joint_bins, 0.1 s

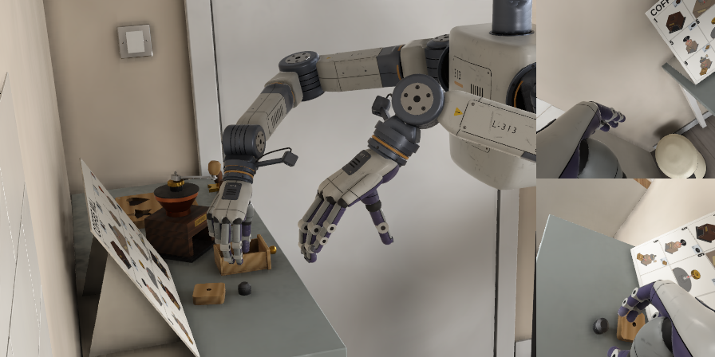R joints 82 40 -97 95 85 -41 -4, 574 -87 79, 0 0 -100, 53 85 0, 40, tips 15 19 124, 23 74 126, 6 74 125, -10 40 66, -21 39 59. L joints 73 82 -56 117 75 -76 35, 501 382 271, 0 0 -100, -100 0 0, 96, tips 15 12 123, 21 -106 124, 4 -106 125, -13 -107 122, -28 -104 102. Torso joints 683. Camera 842 1465 747, -20 -93 -31, -97 23 -6

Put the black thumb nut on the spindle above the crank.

126 124 129 124 132 127 120 106 128 128 128 128 128 128 128 128 128 128 128 128 128 128 128 128 128 128 128 128 128 128 255 128 128 128 128 128 128 128 128 128 128 128 128 128 128 128 128
